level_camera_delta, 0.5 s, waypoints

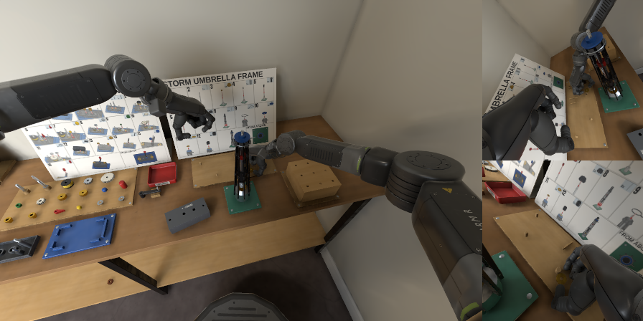R 36 586 473, -21 96 -17, -62 0 78, 17, tips 17 24 106, 17 69 107, 6 44 74, -10 40 67, -21 39 60. L -128 370 428, 1 100 0, -83 1 -55, 20, tips 16 -22 106, 17 -71 108, 6 -43 74, -10 -40 66, -22 -39 59. Base. Head 1 44. Camera 592, 0 75 67, 100 0 0

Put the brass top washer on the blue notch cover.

R501507499500500500501t500500500i500500500m500500499r500500499l500500499 L500499500500499500499t500501500i500501499m500500500r500500499l501500499 B500500500 E499500
